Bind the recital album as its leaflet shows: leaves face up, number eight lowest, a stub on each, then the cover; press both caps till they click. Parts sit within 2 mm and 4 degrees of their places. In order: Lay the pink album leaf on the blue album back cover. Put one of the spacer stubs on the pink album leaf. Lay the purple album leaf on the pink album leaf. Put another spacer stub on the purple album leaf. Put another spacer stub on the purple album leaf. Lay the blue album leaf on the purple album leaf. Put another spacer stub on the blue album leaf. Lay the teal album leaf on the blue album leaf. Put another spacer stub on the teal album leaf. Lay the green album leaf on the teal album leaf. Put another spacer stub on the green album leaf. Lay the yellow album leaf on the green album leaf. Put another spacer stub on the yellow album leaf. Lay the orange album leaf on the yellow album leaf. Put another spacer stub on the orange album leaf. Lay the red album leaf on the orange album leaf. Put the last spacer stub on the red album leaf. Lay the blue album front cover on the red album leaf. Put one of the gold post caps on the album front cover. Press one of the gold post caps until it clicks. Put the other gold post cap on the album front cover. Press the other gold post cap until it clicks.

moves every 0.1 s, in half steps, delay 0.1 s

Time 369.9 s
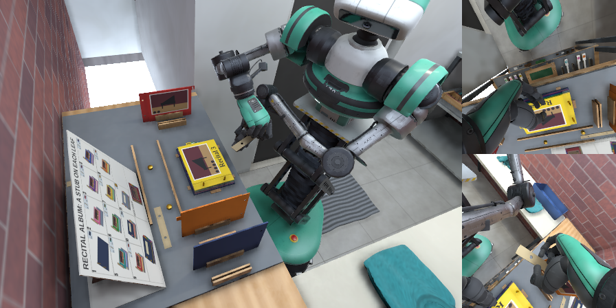C548 R532650407500600499565500424009t518530607i519563608m506545563r490543556l478542551e510643493 L523686431432547443467412466012t514467624i524440625m507440625r490460566l479461559e599656391

B505512435
B504511440
B504509447
B503508455
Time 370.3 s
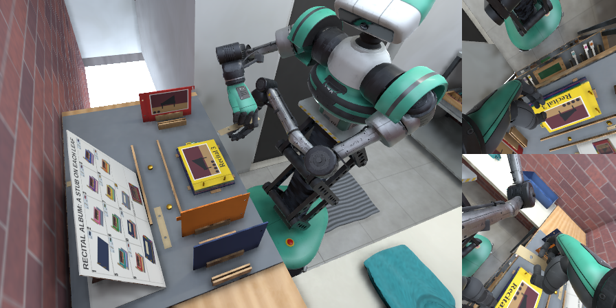C548 R524650419500600499550500413009t518530607i519563608m506545563r490543556l478542551e520643508 L520686444423547457461412473012t514467624i524440625m507440625r490460566l479461559e586656390

B502507462
B502505470
B502503479
B501502488
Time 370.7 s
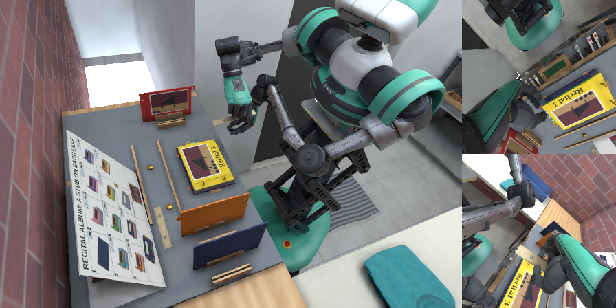C548 R521650427500600499540500408009t518530607i519563608m506545563r490543556l478542551e527643516 L520686451419547466459412477012t514467624i524440625m507440625r490460566l479461559e579656391

hold
hold
hold
hold
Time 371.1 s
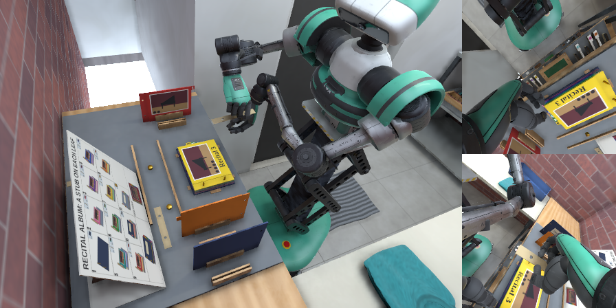C548 R521650428500600499539500408009t518530607i519563608m506545563r490543556l478542551e528643518 L520686452418547467458412478012t514467624i524440625m507440625r490460566l479461559e578656391

hold
R499500499 L500504494508492509500e503502483
R499504496 L502512487517482520500e508502468
R499508493 L503520480525472529500e524516458
R497510491 L505524473532466536500
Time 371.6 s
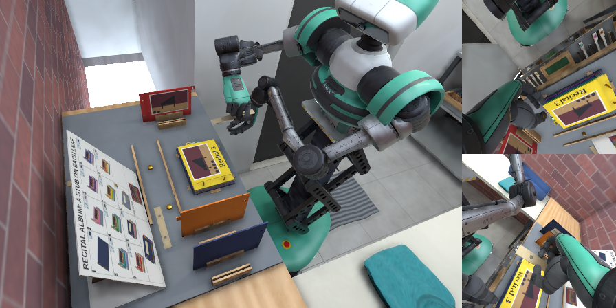C548 R521651427500600499539500408009t518530607i519563608m506545563r490543556l478542551e528643517 L520688451417543464466411470012t514467624i524440625m507440625r490460566l479461559e578657388

R497512491 L506524469536464538500
R497512491 L511522468539464538500
R496516490 L512518466542466538500
R495518489 L515516464543466536500e577540465
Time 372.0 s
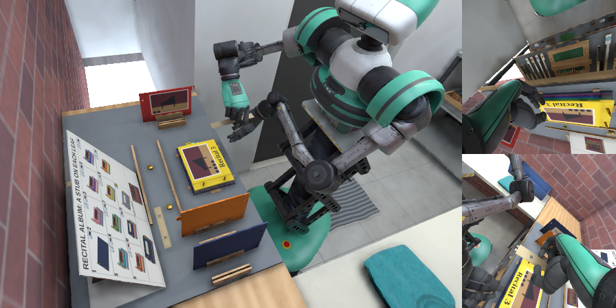C548 R520654426500600500539500408009t518530607i519563608m506545563r490543556l478542551e529644516 L521693444419532451502418442012t514467624i524440625m507440625r490460566l479461559e588663379

R493520487 L516512462544466535500
R495522486499502501500 L518508461544468535500
R495522486 L518506461544468535500
R495524486 L518506461546468534500
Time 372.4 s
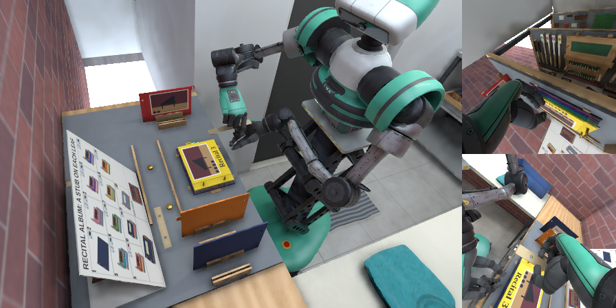C548 R518658423500600499538499408009t518530607i519563608m506545563r490543556l478542551e529646515 L525696436425530441538447424012t514467624i524440625m507440625r490460566l479461559e604670371

R495524486 L516504459546470534500
R493524484 L518502458546470534500
R493524484 L519498459549470534500
R493524484 L518498461549470534500e551502487
